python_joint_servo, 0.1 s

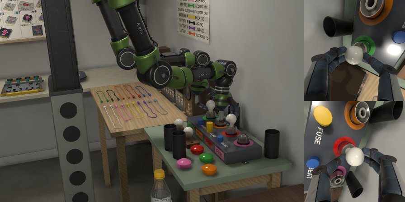R joints -18 13 76 -2 -100 -12, 562 -59 126, 42 23 -88, 76 43 48, 36, tips 0 -27 145, 12 25 147, -12 26 147. L joints -8 9 81 3 -102 12, 562 163 127, 47 2 -88, -88 -6 -48, 36, tips 0 28 145, 12 -26 146, -12 -25 147. Torso joints 815. Base. Camera -149 -1471 713, 24 92 -30, 96 -27 -6
right.servo_j([-0.309, 0.226, 1.328, -0.043, -1.747, -0.208])
right.gripper.move(0.036)
right.move_thumb(0.000, -0.027, 0.145)
right.move_index(0.012, 0.025, 0.147)
right.move_middle(-0.012, 0.026, 0.147)
left.servo_j([-0.135, 0.161, 1.417, 0.047, -1.774, 0.201])
left.gripper.move(0.036)
left.move_thumb(0.000, 0.028, 0.145)
left.move_index(0.012, -0.026, 0.146)
left.move_middle(-0.012, -0.025, 0.147)
torso.move(0.815)
base.move(0.000, 0.000, 0.000)

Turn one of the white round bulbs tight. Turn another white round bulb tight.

right.servo_j([-0.366, 0.240, 1.309, 0.099, -1.731, 0.487])
right.gripper.move(0.021)
right.move_thumb(0.000, -0.019, 0.143)
right.move_index(0.012, 0.019, 0.145)
right.move_middle(-0.012, 0.019, 0.145)
left.servo_j([-0.077, 0.176, 1.396, -0.101, -1.752, -0.498])
left.gripper.move(0.022)
left.move_thumb(0.000, 0.020, 0.143)
left.move_index(0.012, -0.021, 0.145)
left.move_middle(-0.012, -0.020, 0.145)
